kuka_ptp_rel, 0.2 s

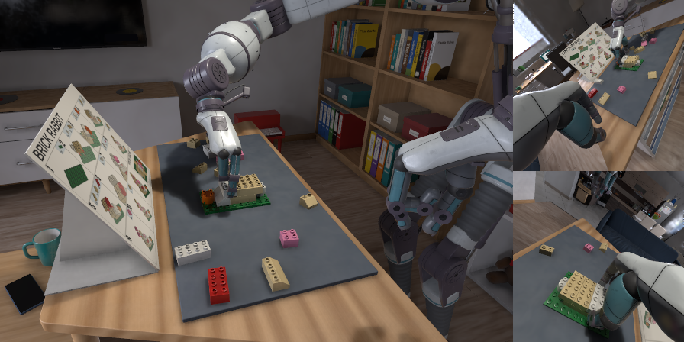R joints 89 38 -89 89 99 -47 -48, 692 -42 60, 0 2 -100, 6 100 2, 37, tips 21 18 153, 21 95 154, 9 55 79. L joints 64 90 -64 130 65 -37 16, 510 353 178, 0 0 -100, -85 53 0, 3, tips 21 -41 153, 24 -75 155, 9 -54 93. Torso joints 486. Camera 864 661 471, -29 -84 -47, -95 32 1

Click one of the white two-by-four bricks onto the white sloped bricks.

R: PTP_REL {A1 -0.30, A2 -0.21, A3 0.00, A4 -0.34, A5 -0.10, A6 0.14, A7 -0.21}
R: GRIP(21.2)
L: PTP_REL {A1 0.00, A2 -0.02, A3 0.00, A4 -0.08, A5 0.10, A6 0.03, A7 -0.11}
L: GRIP(3.4)
